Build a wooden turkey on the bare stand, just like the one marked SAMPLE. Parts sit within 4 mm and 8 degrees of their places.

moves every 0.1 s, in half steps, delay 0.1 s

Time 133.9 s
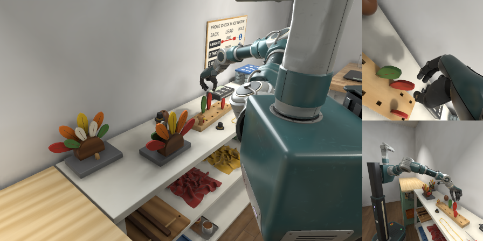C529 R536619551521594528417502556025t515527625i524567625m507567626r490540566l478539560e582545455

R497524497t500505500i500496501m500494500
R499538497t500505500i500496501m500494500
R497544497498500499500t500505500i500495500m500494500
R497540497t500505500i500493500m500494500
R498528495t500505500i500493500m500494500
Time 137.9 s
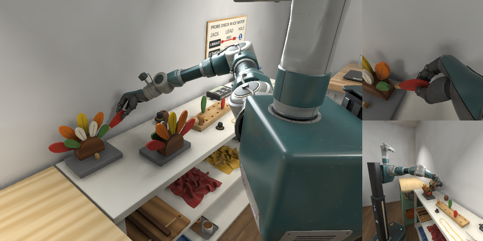C529 R436624485452574453425494566003t515537624i524556626m507555626r490543556l478542551e550559467

R491504487
hold
hold
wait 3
R504494495
Ri499495498m499492496
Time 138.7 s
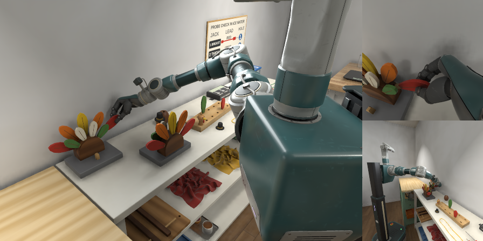C529 R432626482451572452426494567003t515537624i524556626m507555626r490543556l478542551e547560467

R503494497
hold
hold
R497500492503500499500
R492502488506500501500
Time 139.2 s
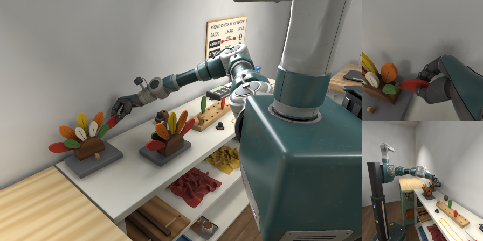C529 R432626482451573453426494567003t515537624i524556625m507554626r490543556l478542551e548560467

R492502488504500500500
hold
hold
hold
hold
R500496496503498499500
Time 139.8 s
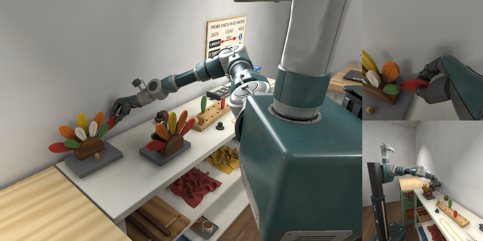C529 R431627481451574454426492567003t515537624i524556625m507554626r490543556l478542551e547560467

R499496493505498498500
R496498489
R496502489
R494502489
R494502489
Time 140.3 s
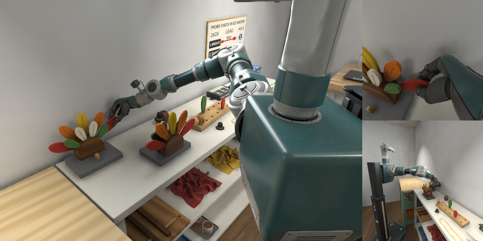C529 R431628480452575455425492566003t515537624i524556625m507554626r490543556l478542551e546560468

R492500488
R492502488
R493502486
R493502486
R493502486
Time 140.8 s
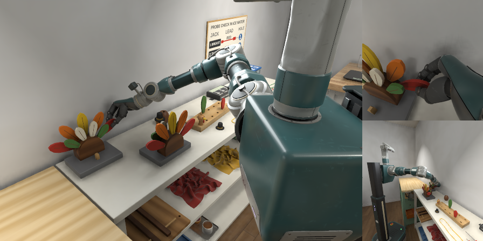C529 R429629478452575455425492566003t515537624i524556625m507554626r490543556l478542551e544560468

R492500488
R494500489t500511497
hold
hold
R501496494
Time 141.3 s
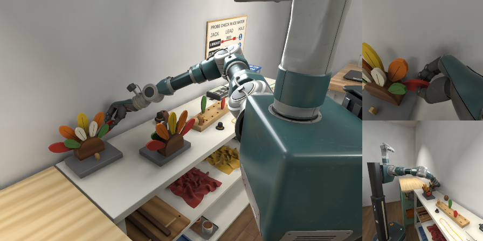C529 R428630477452575455425492566003t515537625i524556625m507554626r490543556l478542551e543561468

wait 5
Rt500507498i499497500m499495498
Rt500501500i500499500m500499500
Rt500499500i500501500m500501500
Rt500499500i500502500m500502500
Rt500498500i500503500
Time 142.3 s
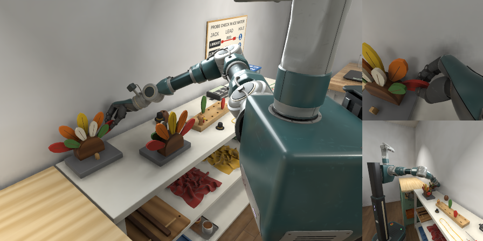C529 R428630477452575455425492566006t515535625i524557626m507555626r490543556l478542551e543561468

Rt500498500i500503500m500503500
R500496496t500493499i500507499m500509499r500498502l500499502
Rt500489499i500511499m500513499r500499504l500499503
Rt500485500i500516500m500516500r500498507l501498505
Rt500483500i500517500m500517500l501499503
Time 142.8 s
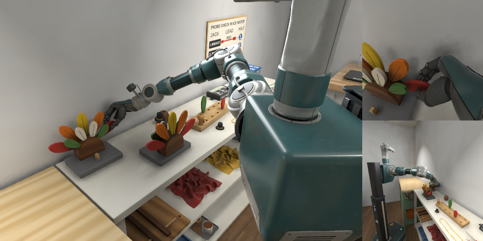C529 R427630477452575455425492566021t515529624i524564625m506564625r490542558l478541553e543561468

Rt500482500i500518500m500517500r500500504l501498504
Rt500482500i500517500m500517500r500500502
Rt501485500i500514500m500515500r500500502l501499503
hold
Rr500500501
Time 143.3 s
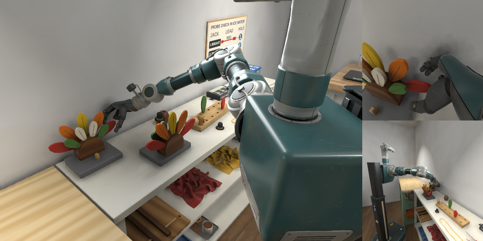C529 R427630477452575455425492566078t515500625i524593625m507593626r490541565l479539559e543561468

Rt500499500r500499501
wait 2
R504492500
R514486508
R526480520500502500500
R541478530502506496500
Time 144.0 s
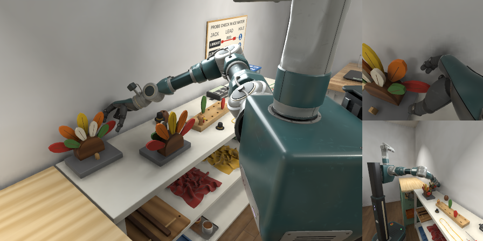C529 R428629478452575455425492566082t515498625i524595625m507595625r490540566l479539559e544560468

R551480534502510495500
R556486532501516492500
R556492527502520490500
R555498525503522488500
R550498520503522488500
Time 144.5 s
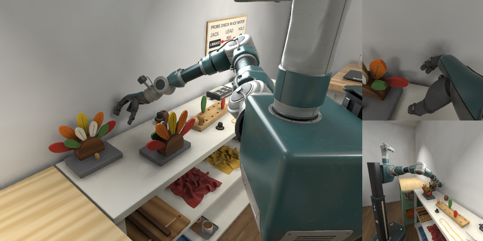C529 R443625488451579463434495575082t515498625i524595625m507595625r490540566l479539559e551546465

R547500517503522488500
R545502516501520487500e456422476
R547502517501520487500e454434475
R557502528502526486500e446436469
R572502544505536480500e429434459
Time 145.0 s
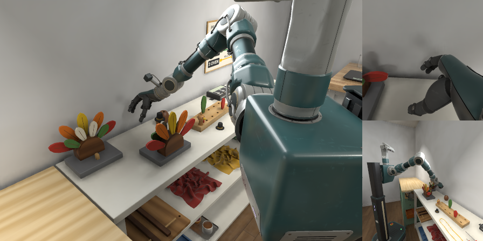C529 R455626494454585474450499586082t515498625i524595625m507595625r490540566l479539559e539524458

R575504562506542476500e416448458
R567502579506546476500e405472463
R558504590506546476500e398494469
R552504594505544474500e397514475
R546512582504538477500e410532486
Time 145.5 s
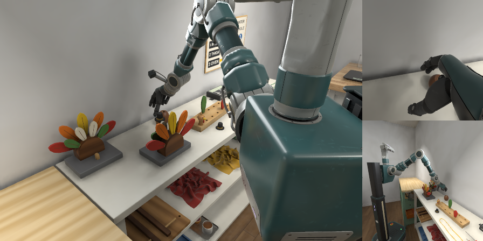C529 R472627514465593494486501599082t515498625i524595625m506595625r490540566l479539559e515517448

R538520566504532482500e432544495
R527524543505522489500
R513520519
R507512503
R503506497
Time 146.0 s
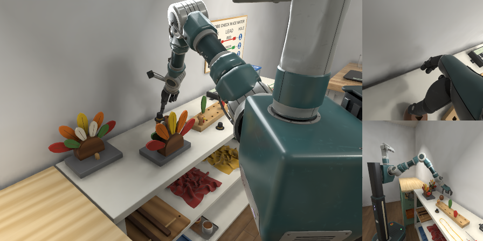C529 R479632527475597502505499600082t515498625i524595625m507595625r490540566l479539559e504524447

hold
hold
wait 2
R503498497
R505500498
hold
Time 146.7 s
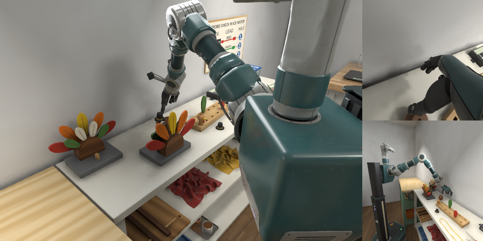C529 R479632527475597502505499600082t515498625i524595625m507595625r490540566l479539559e503524447

hold
R501498498
hold
R502494496
R503480497
R502458496
R502424496
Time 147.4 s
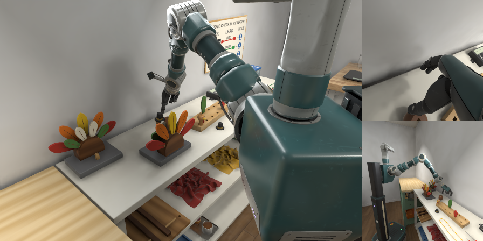C529 R480630527475597502505499600082t515498625i524595625m506595625r490540566l479539559e505521446

R502396496
R502380496
R504378495
R508384493
R518398484e577456480
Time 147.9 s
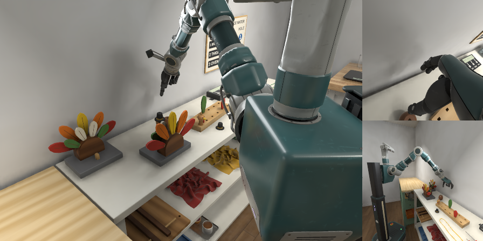C529 R480606527475597502505499600082t515498625i524595625m506595625r490540566l479539559e519507442

R542428462e564456470
R562458445e555456461
R561484442e563470473
R554496450e589490497
R548500458498500499500e612508509
